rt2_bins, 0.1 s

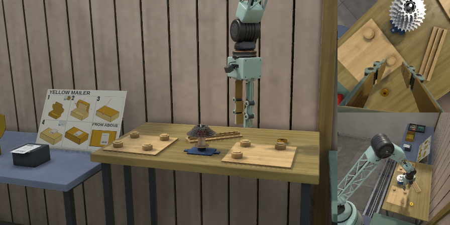R 512 -535 113, 1 1 -100, 68 -74 0, 52. Base. Camera 228 912 463, 37 -90 -21, -93 -37 -4

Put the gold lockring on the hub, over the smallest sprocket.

0 113 117 124 127 128 126 180 128 128 128
